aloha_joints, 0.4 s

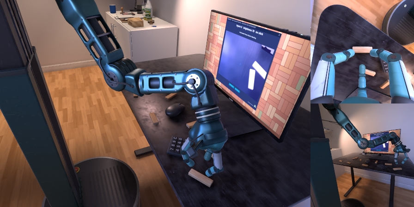R joints 53 29 78 -23 -74 -145, 354 -440 822, 0 0 -100, -2 100 0, 46, tips 0 -31 152, 27 16 152, -28 16 152. Torso joints 655. Base. Camera 82 -748 1282, 31 78 -55, 93 -37 0
[0.933, 0.514, 1.355, -0.401, -1.291, -2.527, 0.31, 0.000, -0.031, 0.152, 0.027, 0.016, 0.152, -0.028, 0.016, 0.152, 0.655, 0.000, 0.000, 0.000]

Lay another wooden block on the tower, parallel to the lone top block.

[0.932, 0.500, 1.200, -0.427, -1.134, -2.454, 0.35, 0.000, -0.034, 0.152, 0.030, 0.018, 0.152, -0.030, 0.017, 0.152, 0.655, 0.000, 0.000, 0.000]
